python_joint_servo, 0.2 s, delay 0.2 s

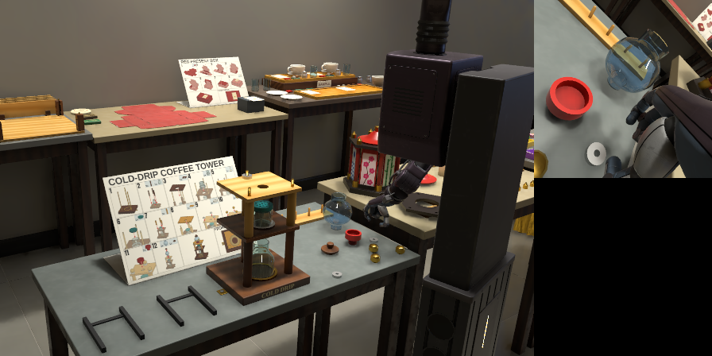R joints 30 70 -97 99 -21 -40 122, 319 -352 62, 0 1 -100, 97 -23 0, 26, tips 14 12 90, 13 66 91, 5 37 62, -8 34 56, -18 33 50. Torso joints 793. Base. Camera -463 1128 777, 61 -72 -33, -76 -65 3
arm.servo_j([0.517, 1.216, -1.702, 1.725, -0.368, -0.692, 2.131])
arm.gripper.move(0.026)
arm.move_thumb(0.014, 0.012, 0.090)
arm.move_index(0.013, 0.066, 0.091)
arm.move_middle(0.005, 0.037, 0.062)
arm.move_ring(-0.008, 0.034, 0.056)
arm.move_little(-0.018, 0.033, 0.050)
torso.move(0.793)
base.move(0.000, 0.000, 0.000)

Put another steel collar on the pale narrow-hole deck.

arm.servo_j([0.513, 1.159, -1.739, 1.635, -0.418, -0.694, 2.218])
arm.move_index(0.013, 0.066, 0.092)
arm.move_middle(0.005, 0.036, 0.062)
arm.move_little(-0.017, 0.033, 0.049)
